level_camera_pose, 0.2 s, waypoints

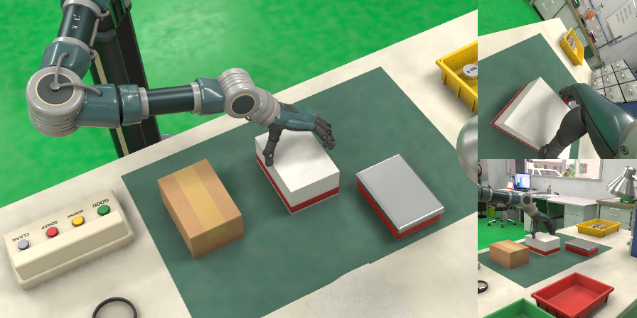R 36 1167 938, 11 97 -23, 90 0 44, 96, tips 16 -19 119, 20 110 122, 4 105 125, -12 106 122, -28 102 104. Camera 1254, -6 78 62, 100 7 0
R509792484511597477590500544096t500500500i500500500m500500500r500500500l500500500

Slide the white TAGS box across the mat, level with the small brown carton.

R514785482511597478589500545095t499496498i500510494m500507496r500507496l500507496
